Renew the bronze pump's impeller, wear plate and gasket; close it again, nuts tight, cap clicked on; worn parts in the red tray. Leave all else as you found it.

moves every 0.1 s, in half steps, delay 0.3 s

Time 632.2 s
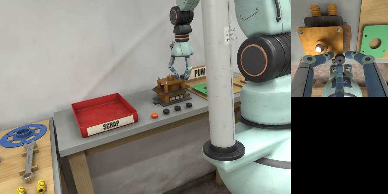C523 R536572487500600500597500475033t500476646i521512647m479513647e561450429

hold
R500500500500502500500
hold
Rt500505500i495497500m505497500
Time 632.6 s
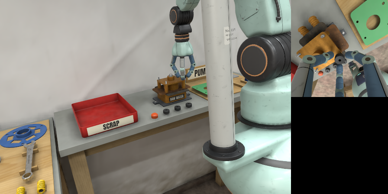C523 R536572487500600500575500434033t500476646i521512647m479513647e561450429

R500500500500496500500
R500500500500492500500t500505500
R500500500500478500500t500505500i495497500m505497500
R500500500500458502500t500501500i499499499m505497500
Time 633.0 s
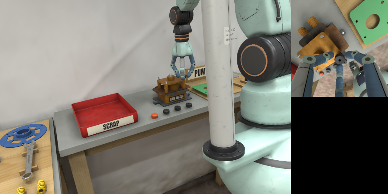C523 R536572487500600500574500433032t500476646i521512647m479512647e561450429

R500500500500426502500i498498499m502499499
R500500500500396500500t500508496i489492494m510495494
R500500500500384500500t500515493i482488489m518491489
R500500502500384502500t500520490i475484484m525488484
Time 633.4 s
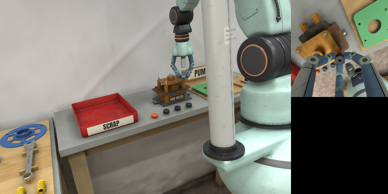C523 R536572487500600500585500447023t500481647i517511648m484509648e562450429

R500500502500380502500i476484484
R498498500500380502500i477484485
R498498500500382502500i478484485
R500500500500382500500t500517491
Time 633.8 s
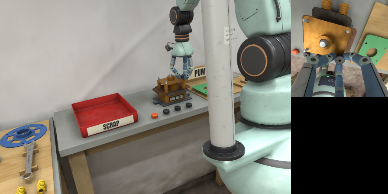C523 R536572487500600500597500525019t500483646i515510646m485508646e562450429

R498498500500380500500
R498498500500380502500
R498500500500382502500
R498498500500382500500
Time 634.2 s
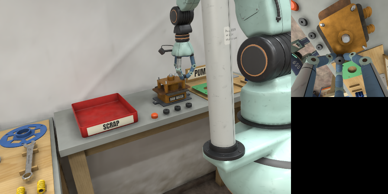C523 R536572487500600500541500591019t500483646i515510646m485508646e562450429

R498498500500384500500
R498500500498384502500i479483485m525490484
R498500500498382502500
R498498500500380502500
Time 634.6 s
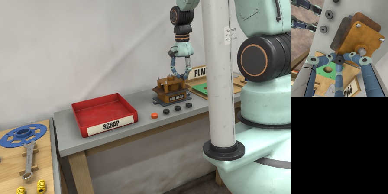C523 R536572487500600500455500589019t500483646i515510646m484508646e562450429

R498498498500380500500
R498500498500382500500t500518490m523490486
R498500498500382502500
R500500498500382502500
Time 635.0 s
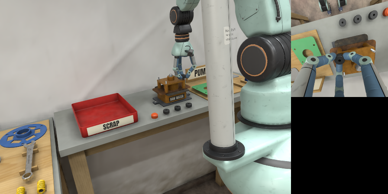C523 R536572488500600500402500522019t500482646i516509646m486508646e562450430

R500500498500382500500
R500500498500382500500
R500500498500382502500
R500500498500386502500i476486485m522489487
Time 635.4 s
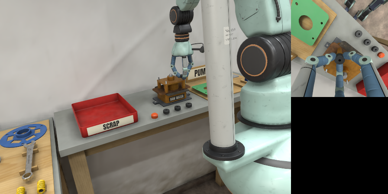C523 R536572488500600500422500438019t500482646i517508646m486509645e562450429

R500498500500412500500
R500494500500442500500
R500496500500472500500
R500498500500490500500
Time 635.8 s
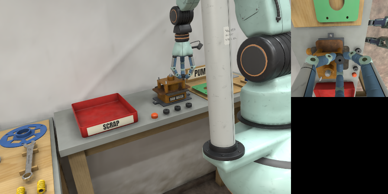C523 R536572487500600500497500400019t500482646i517508646m487509645e562450429

hold
hold
R500478500
R502460500500504500500i475487485m521488487
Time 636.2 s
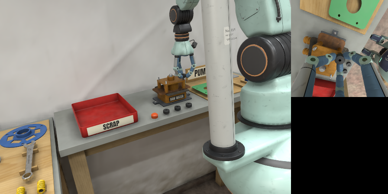C523 R536571487500600500525500403019t500483646i517509647m486509646e562450429

R504456496500520500500
R507464493500540500500
R510480487500564500500
R514494483500584498500i476485484
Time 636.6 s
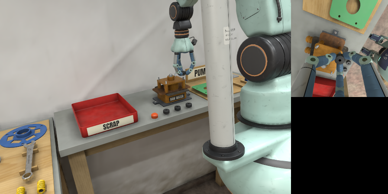C523 R536567487500600500524500403019t500483646i517509647m486509646e563449426

R516500482498596498500
R518500480498602500500
R518500480500604500500
R518500480500604498500
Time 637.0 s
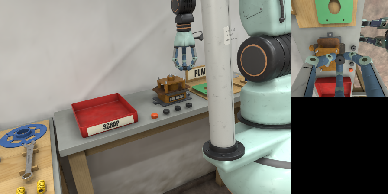C523 R538562485500600501479501402019t500483646i516510647m486508646e565447421

R516500480500604498500
R516500480500604498500
R516500480498604498500
R516500480498604500500
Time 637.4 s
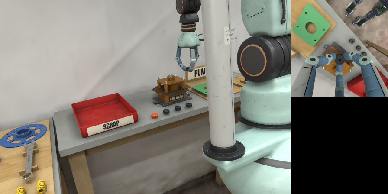C523 R542562480500600500416500445019t500483646i516509647m486508646e567445417

R518500482500604500500
R518504482500602498500
R516516482500598498500
R514536481500592498500
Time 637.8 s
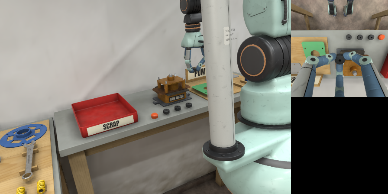C523 R545562476500600500402500521019t500483646i516509647m486508646e569444414

R511562487500570500500
R507586491500546500500
R504598496500522500500
R502598498
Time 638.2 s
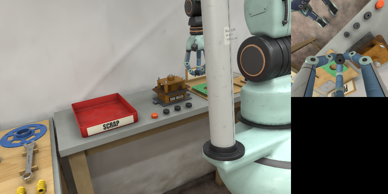C523 R549566472500600500441500581019t500483646i516509647m486508646e570444412

R500584500
R500564500i475486484
R500540498
R500524498
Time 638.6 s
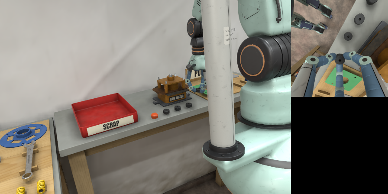C523 R550586471500600500460500592019t500483646i516509647m486508646e564449428

R500512500t501515492i478487486m519490489
Rt501512494i482489489m515492492
hold
hold
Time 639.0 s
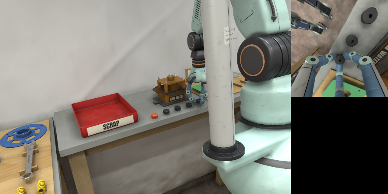C523 R550597471500600500460500592019t500483646i516510647m486508646e561454438

Rt500507497i490494495m508496496
Rt500501500i500500501m501500500
Rt500498500i502501500m498501500
Rt500496500i503502500m497502500
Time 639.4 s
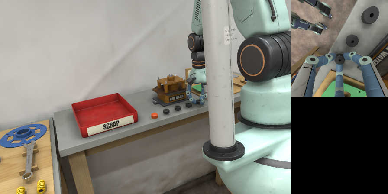C523 R550597471500600500460500592019t500482646i516509647m485508646e561455438

Rt500490500i508504499m491505500
Rt500490500i508505499m491505500
Rt500494500i506503499m493504500
Ri502501500
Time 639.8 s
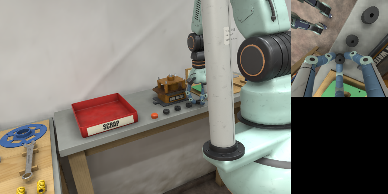C523 R550597471500600500460500592024t500480646i518511647m483510646e561455438

hold
hold
hold
hold
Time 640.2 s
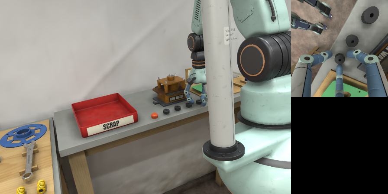C523 R550597471500600500460500592042t500471646i525515647m475514646e561455438

R500488500
R500470500
R500444500
R498420502
R493406505500494500500
R485404510500484500500
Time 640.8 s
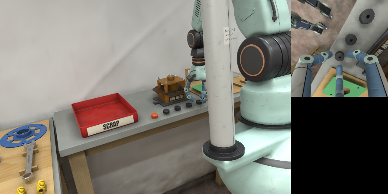C523 R550593471500600500460500591042t500471646i525515647m475514646e562453435

R474414519498472500500
R460432530498456500500
R447452538500444500500
R441474542500438500500
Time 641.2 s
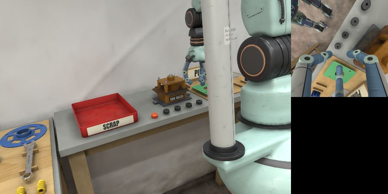C523 R548573472500600501452499588042t500471646i525515647m475514646e567446419

R439490543498436500500
R439498545500434502500
R443500542500438502500
R450500537500444502500
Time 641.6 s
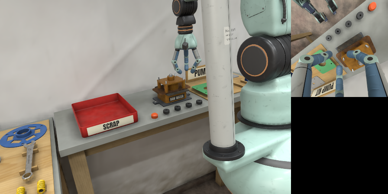C523 R536563480501600500420500560042t500471646i525515647m475514646e566446418

R461510528502458502500
R476524517502474500500
R487532509500486500500
R496534504
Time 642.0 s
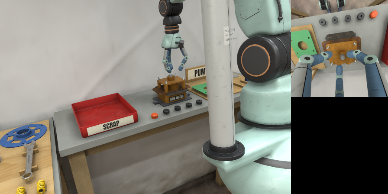C523 R525563489500600499402500520042t500471646i525515647m475514646e560450427

R500532500
R502528498
R502520500
R500508500
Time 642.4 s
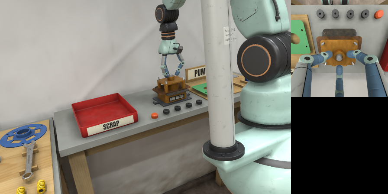C523 R522570491500600499401500511042t500471646i525515647m475514646e556453432

hold
hold
hold
Rt500504500i496497500m504498500
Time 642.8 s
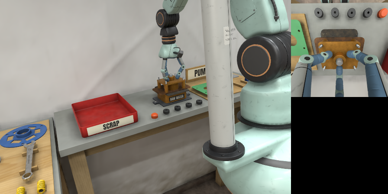C523 R522574491500600500401500511042t500471646i525515647m475514646e555454434

hold
Ri496497500
Rt500504500i495498500m504498500
Rt500504500i496498500m504498500
Ri495498500m504498500
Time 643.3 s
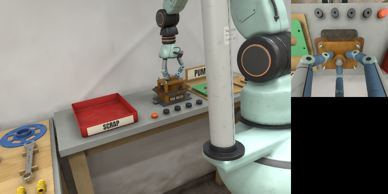C523 R522574491500600500401500511035t500475646i522512647m478513646e555454434

Ri495497500m501499500
Rt500505498i492496496m507496497
Rt500517492i478487486m522487487
Rt500522489i473484481m528484482
R500498500
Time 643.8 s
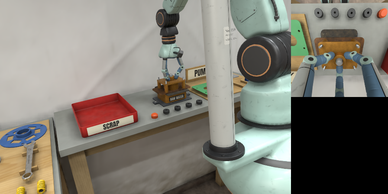C523 R522574491500600500401500511028t500478646i518510647m480512647e555454434

R500492500m525485483
R500484500
R500480500t500523487i471483479m528482480
R500470500t500526485i468481475m531481476
R500460500t500529482i466480471m534480472
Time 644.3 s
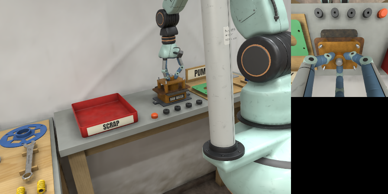C523 R522574491500600500401500511024t500479646i517510646m482511646e555454434

R500444500i466480472m534480473
R500442500
R500446500m533479473
R500456500
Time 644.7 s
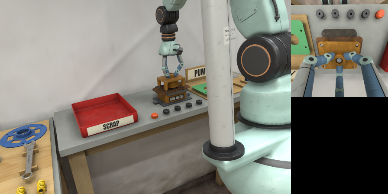C523 R522570491500600500401500511024t500479646i516510646m483510646e557453432

R500466500
R500466500
R498460500
R492454503
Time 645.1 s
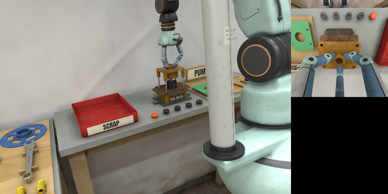C523 R522559491500600500401500511023t500480645i516510646m483511646e559450428

R475462509
R449480521
R426494530
R407498538t500528483i467478472m532478473
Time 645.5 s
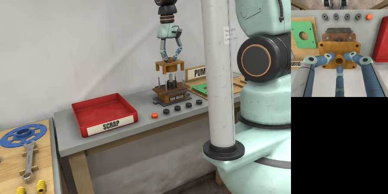C523 R521552491500600500401500511023t500480645i516510646m483511646e560449425

R399498541
R399500541
R407518538
R422548532
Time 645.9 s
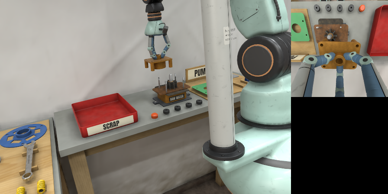C523 R507550497501600499401501511023t500480645i516510646m483511646e553454432

R447574520
R473594511
R494600503
R502598498
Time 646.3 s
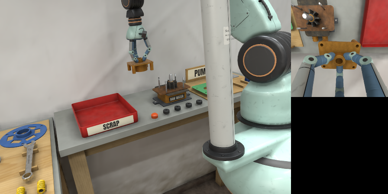C523 R486555505501600499401501511023t500480645i516510646m483511646e540466443

R502582498
R502558498
R502534498
R502522498
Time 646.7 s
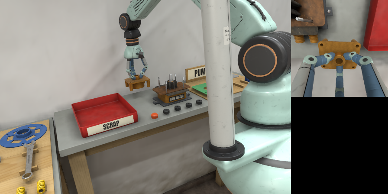C523 R483577507500600499401500511023t500480645i516510646m483510646e533475449

R502512500
hold
hold
R500496500
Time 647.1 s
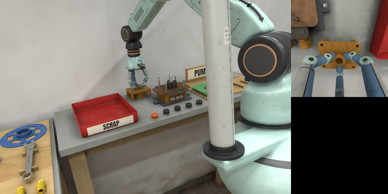C523 R483588507500600500401500511023t500480645i516510646m483510646e531479452

Ri468477472m532477474
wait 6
R500500500t500521489i476483482m524483483
R500502500t500506497i492494496m508495496
R500502498t500499500i501501500m499501500
Rt500497500i503502500m497502500
Rt500495500i506503500m496503500
Rt500483500i517509500m486508500
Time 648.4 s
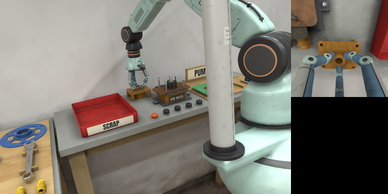C523 R483588507500600500401500511025t500478646i516510646m482510646e531479452

R500502500m486508500
Rt500490500i513507500m485508500
Ri508505500m489506500
Rt500501501i505503500m492505501
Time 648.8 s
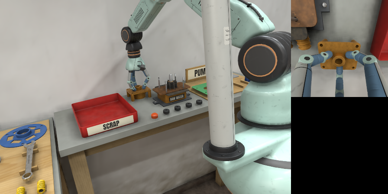C523 R483588507500600500401500511045t500467646i525515646m475515646e531479452

hold
Rm497502501
Ri498499500m498501501
Rt500509498i490494498m509495499
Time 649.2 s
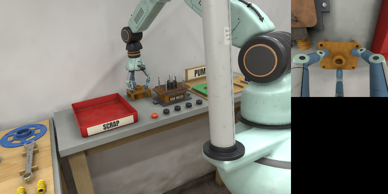C523 R483588507500600500401500511065t500462647i536521646m464521646e531479452

R500496502t500518495i478487494m521487495
R500476500t500523492i472484489m530483489
R502450500t500492501i505503502m497502501
R511422495500496500500t500483504
R525410491500490500500t500482505m482510507
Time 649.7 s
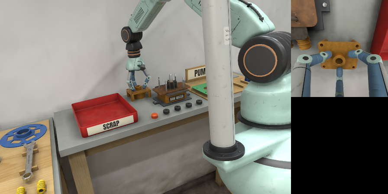C523 R483587507500600500401500511038t500474644i523513643m475514644e531479452

R548414481500482500500
R570434472500474500500
R582462465500468500500
R591484462498464500500
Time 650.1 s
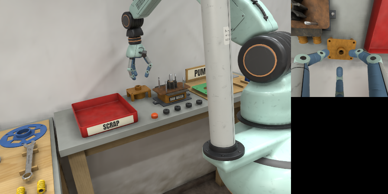C523 R487570505500600500400500506057t500462646i531518646m469518646e536471447

R595496462498464498500
R591498464500466498500
R580498467500470500500
R561502475498476500500
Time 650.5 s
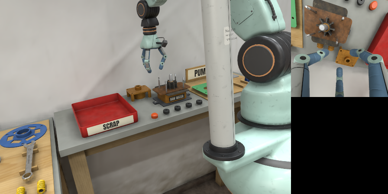C523 R505563498499600500402499482060t500462647i532519646m467519647e548458438

R538508486498486498500
R517510494500494498500
R506506499
hold
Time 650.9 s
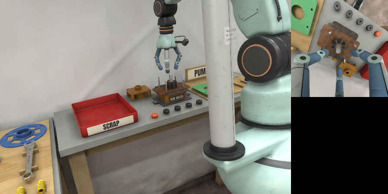C523 R521564491499600500408499462060t500462647i532519646m467519647e557452430

hold
R500502500
R506508499498514500500
R512518497498524500500
R508538497500518500500
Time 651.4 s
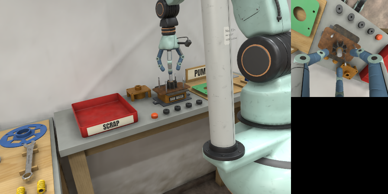C523 R522565491500600500408500460060t500462647i532519646m467519647e558451430

R502554498500508500500
R500552500
R500540500
R500530500
